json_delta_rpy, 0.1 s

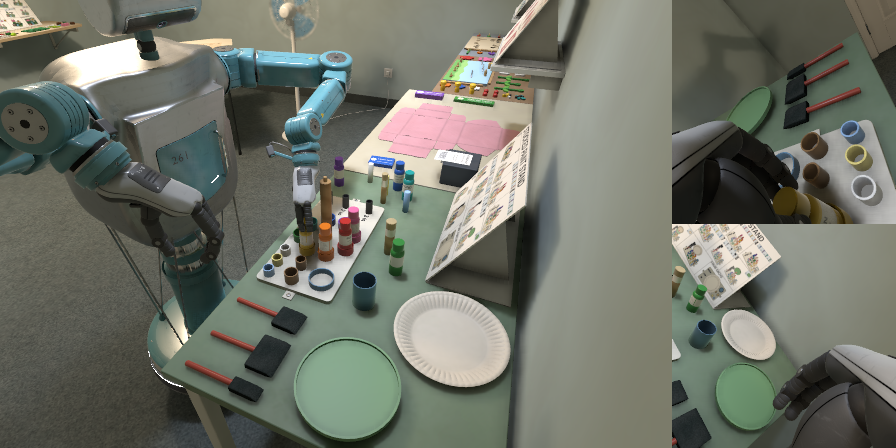R 485 -333 1074, 0 0 -100, 92 38 0, 41, tips 15 19 124, 21 75 126, 4 75 125. L 448 25 864, 0 1 -100, -54 84 1, 21, tips 15 -29 124, 21 -65 125, 4 -64 125. Base. Camera 854 -592 1419, -37 71 -61, 89 45 -1

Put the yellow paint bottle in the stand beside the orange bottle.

{"right": {"grip": 0.43}, "left": {"position": {"x": -0.1, "y": 0.0, "z": 3.0}, "grip": 0.23, "thumb": {"thumb_x": 1.0, "thumb_y": 1.3, "thumb_z": 0.0}, "index": {"index_x": 0.1, "index_y": -1.0, "index_z": -1.0}, "middle": {"middle_x": 0.2, "middle_y": -2.1, "middle_z": 0.0}}}
